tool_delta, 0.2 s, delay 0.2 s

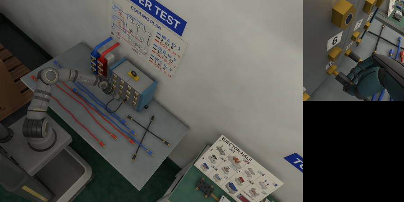R 6 1328 817, 0 92 39, 80 23 -55, 10, tips 13 29 104, 18 52 105, 4 49 106. Base. Camera 1392, 17 84 51, 98 -19 0

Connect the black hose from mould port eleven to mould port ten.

R505501501500500500490t502520492i499488496m500492497
